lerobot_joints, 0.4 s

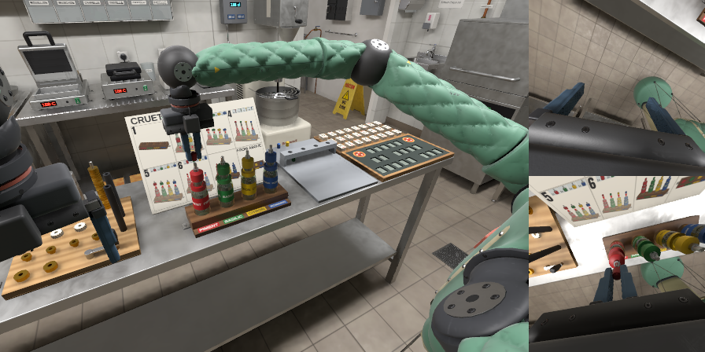R joints 115 -7 -95 70 -65 91 -92, 725 338 1074, 0 0 -100, -21 -98 0, 14. L joints 36 121 -19 115 121 -97 12, 440 647 1144, 0 0 -100, 0 -100 0, 110. Torso joints 494. Base. Camera 142 589 1402, 65 -54 -54, -64 -77 0
{"right_j1.pos": 114.6, "right_j2.pos": -6.5, "right_j3.pos": -95.3, "right_j4.pos": 69.6, "right_j5.pos": -64.7, "right_j6.pos": 90.7, "right_j7.pos": -92.5, "right_grip.pos": 13, "left_j1.pos": 35.9, "left_j2.pos": 120.6, "left_j3.pos": -19.0, "left_j4.pos": 115.0, "left_j5.pos": 120.8, "left_j6.pos": -96.8, "left_j7.pos": 12.4, "left_grip.pos": 100, "t1.pos": 493.9, "forward.pos": 0.0, "left.pos": 0.0, "turn_left.pos": 0.0}

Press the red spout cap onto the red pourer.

{"right_j1.pos": 114.3, "right_j2.pos": -6.5, "right_j3.pos": -95.4, "right_j4.pos": 69.8, "right_j5.pos": -65.0, "right_j6.pos": 90.5, "right_j7.pos": -92.4, "right_grip.pos": 0, "left_j1.pos": 35.9, "left_j2.pos": 120.6, "left_j3.pos": -19.0, "left_j4.pos": 115.0, "left_j5.pos": 120.8, "left_j6.pos": -96.8, "left_j7.pos": 12.4, "left_grip.pos": 100, "t1.pos": 493.9, "forward.pos": 0.0, "left.pos": 0.1, "turn_left.pos": 0.0}
